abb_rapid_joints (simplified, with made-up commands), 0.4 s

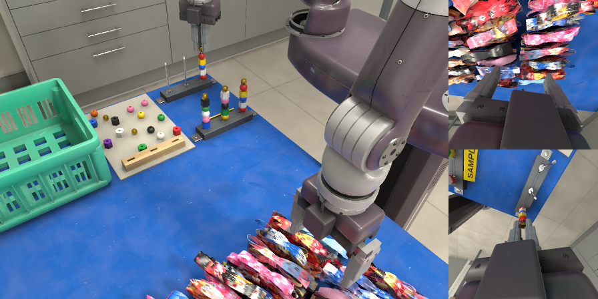R joints 60 10 35 115 0 21 -96, 206 -443 123, 0 0 -100, 58 -81 0, 13. L joints -2 18 30 113 0 20 2, 373 179 107, 0 0 -100, 0 -100 0, 94. Torso joints 769. Base. Camera 650 329 566, -41 -61 -68, -83 56 0
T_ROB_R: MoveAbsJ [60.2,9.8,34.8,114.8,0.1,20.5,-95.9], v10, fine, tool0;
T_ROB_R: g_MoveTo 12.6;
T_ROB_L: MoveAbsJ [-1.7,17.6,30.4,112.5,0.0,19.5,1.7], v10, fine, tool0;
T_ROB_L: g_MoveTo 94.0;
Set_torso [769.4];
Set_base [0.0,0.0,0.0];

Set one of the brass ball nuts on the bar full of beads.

T_ROB_R: MoveAbsJ [60.2,10.3,35.2,114.5,0.1,19.8,-95.9], v10, fine, tool0;
T_ROB_R: g_MoveTo 0.3;
T_ROB_L: MoveAbsJ [-1.8,17.6,30.4,112.5,0.0,19.6,1.8], v10, fine, tool0;
